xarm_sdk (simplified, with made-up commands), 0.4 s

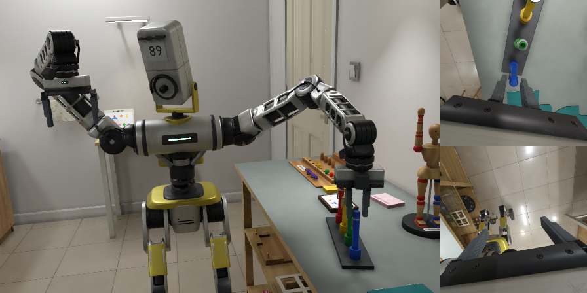R 282 -289 398, 0 0 -100, 0 -100 0, 110. L 499 435 145, 0 0 -100, 26 97 0, 28. Base. Camera 1336 -9 559, -96 11 -24, 13 99 -5
right.set_servo_cartesian([282.0, -288.9, 397.7, 180.0, -0.1, -0.1])
right.set_gripper_position(850)
left.set_servo_cartesian([499.4, 434.9, 144.7, -179.8, 0.0, 165.0])
left.set_gripper_position(219)
base.move(0.0, 0.0, 0.0)

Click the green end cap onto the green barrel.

right.set_servo_cartesian([282.0, -288.8, 397.6, 180.0, -0.1, -0.1])
left.set_servo_cartesian([477.4, 453.2, 167.0, -179.8, 0.0, 165.0])
base.move(-0.1, 0.0, 0.0)
